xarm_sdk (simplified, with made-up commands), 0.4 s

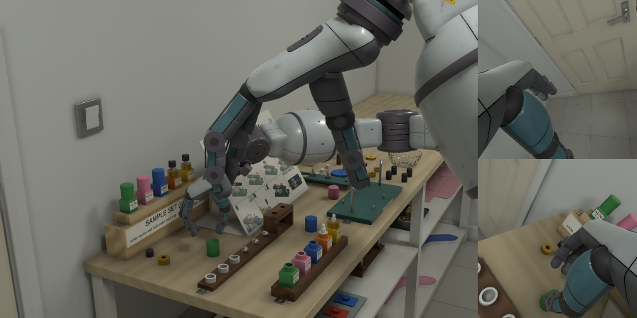R 872 -402 89, -1 0 -100, 100 -7 -1, 43, tips 21 27 153, 34 90 154, 9 90 155. L 699 397 518, 0 0 -100, -100 0 0, 119, tips 21 14 152, 30 -130 154, 6 -130 154. Base. Camera 731 994 733, 4 -95 -31, -100 -3 -3
right.set_servo_cartesian([872.1, -401.9, 89.5, -179.5, 0.1, 86.2])
right.set_gripper_position(305)
right.move_thumb(21.0, 26.8, 152.7)
right.move_index(33.7, 89.8, 154.5)
right.move_middle(8.8, 90.1, 154.8)
left.set_servo_cartesian([698.7, 397.4, 517.7, 180.0, 0.0, -90.0])
left.set_gripper_position(850)
left.move_thumb(21.5, 13.7, 151.9)
left.move_index(29.9, -129.6, 153.6)
left.move_middle(5.8, -130.1, 154.5)
base.move(0.0, 0.0, 0.0)

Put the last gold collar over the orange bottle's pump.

right.set_servo_cartesian([965.9, -385.5, 62.5, -180.1, 0.0, 102.5])
right.set_gripper_position(303)
right.move_thumb(21.2, 26.6, 152.7)
right.move_index(33.7, 89.3, 154.4)
right.move_middle(8.8, 90.1, 154.9)
left.set_servo_cartesian([698.7, 397.6, 517.5, 179.9, -0.1, -90.0])
